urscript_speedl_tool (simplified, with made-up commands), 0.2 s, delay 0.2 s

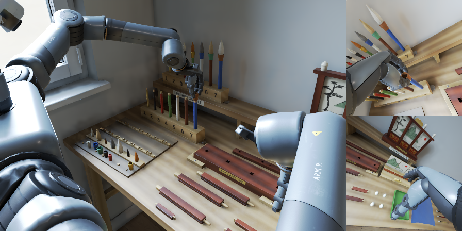R 240 449 438, 0 100 0, 87 0 50, 96, tips 17 -13 122, 29 106 123, 6 107 125, -18 107 121. L 66 487 1035, 5 100 0, -55 3 -84, 16, tips 16 -31 124, 25 -64 124, 6 -64 124, -14 -43 56. Base. Camera 711, -2 49 87, 100 5 0

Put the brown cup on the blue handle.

right: speedl(in_tool([0.000, 0.000, 0.000, 0.00, 0.00, 0.00]), a=5)
right: rq_move(0)
right: set_thumb([0.000, 0.000, 0.000])
right: set_index([0.000, 0.000, 0.000])
right: set_middle([0.000, 0.000, 0.000])
right: set_ring([0.000, 0.000, 0.000])
left: speedl(in_tool([-0.002, 0.004, 0.011, 0.00, 0.00, 0.00]), a=5)
left: rq_move(249)
left: set_thumb([-0.012, 0.066, 0.023])
left: set_index([0.005, -0.036, 0.014])
left: set_middle([0.000, -0.033, 0.014])
left: set_ring([0.000, 0.000, 0.000])
set_base([0.000, 0.000, 0.00])
